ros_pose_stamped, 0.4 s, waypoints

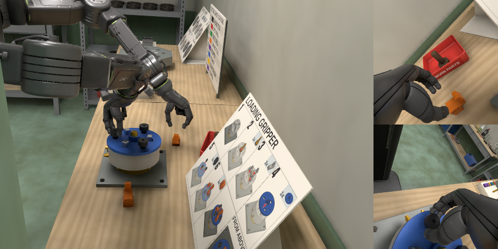R 442 4 982, 9 -12 -99, -57 81 -15, 25, tips 12 21 104, 20 59 106, 5 59 105, -8 34 53, -18 33 48. L 624 158 936, 0 0 -100, -100 9 0, 32, tips 13 -17 104, 20 -61 105, 6 -62 105, -8 -34 56, -18 -33 50. Base. Camera 538 -916 1447, 10 90 -43, 99 -7 7
right_pose: {position: {x: 0.4416, y: 0.0040, z: 0.9819}, orientation: {x: -0.300, y: 0.951, z: -0.070, w: 0.026}}
right_gripper: {position: 0.0251}
right_thumb: {thumb_x: 0.0123, thumb_y: 0.0210, thumb_z: 0.1044}
right_index: {index_x: 0.0203, index_y: 0.0588, index_z: 0.1056}
right_middle: {middle_x: 0.0052, middle_y: 0.0586, middle_z: 0.1051}
right_ring: {ring_x: -0.0080, ring_y: 0.0340, ring_z: 0.0535}
right_little: {little_x: -0.0177, little_y: 0.0329, little_z: 0.0483}
left_pose: {position: {x: 0.6240, y: 0.1576, z: 0.9357}, orientation: {x: -0.675, y: 0.738, z: 0.002, w: 0.002}}
left_gripper: {position: 0.0318}
left_thumb: {thumb_x: 0.0126, thumb_y: -0.0170, thumb_z: 0.1043}
left_index: {index_x: 0.0200, index_y: -0.0612, index_z: 0.1049}
left_middle: {middle_x: 0.0057, middle_y: -0.0616, middle_z: 0.1054}
left_ring: {ring_x: -0.0083, ring_y: -0.0337, ring_z: 0.0558}
left_little: {little_x: -0.0179, little_y: -0.0328, little_z: 0.0504}
base: {forward: 0.0000, left: 0.0000, turn_left: 0.000}

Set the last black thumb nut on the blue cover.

right_pose: {position: {x: 0.4416, y: 0.0053, z: 0.9823}, orientation: {x: -0.165, y: 0.982, z: -0.088, w: 0.014}}
right_gripper: {position: 0.0073}
right_thumb: {thumb_x: 0.0140, thumb_y: 0.0360, thumb_z: 0.0998}
right_index: {index_x: 0.0192, index_y: 0.0527, index_z: 0.1036}
right_middle: {middle_x: 0.0051, middle_y: 0.0535, middle_z: 0.1031}
right_ring: {ring_x: -0.0079, ring_y: 0.0340, ring_z: 0.0521}
right_little: {little_x: -0.0176, little_y: 0.0328, little_z: 0.0484}
left_pose: {position: {x: 0.6236, y: 0.1586, z: 0.9353}, orientation: {x: -0.674, y: 0.738, z: 0.001, w: 0.001}}
left_gripper: {position: 0.0324}
left_thumb: {thumb_x: 0.0125, thumb_y: -0.0175, thumb_z: 0.1044}
left_middle: {middle_x: 0.0057, middle_y: -0.0618, middle_z: 0.1055}
left_ring: {ring_x: -0.0084, ring_y: -0.0330, ring_z: 0.0553}
left_little: {little_x: -0.0174, little_y: -0.0330, little_z: 0.0500}
base: {forward: 0.0001, left: 0.0000, turn_left: 0.000}
